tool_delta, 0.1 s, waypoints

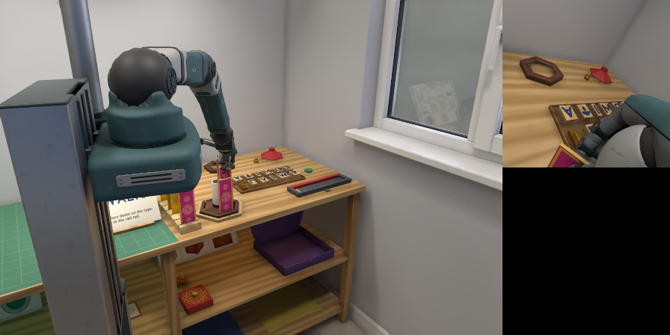R -112 576 1441, -19 97 16, 42 -7 91, 0, tips 17 39 124, 22 53 125, 5 52 125. Base. Camera 729, -1 37 93, 100 1 0

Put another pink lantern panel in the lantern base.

R499500505500501500501t501514495i499491496m499495497 B500500500
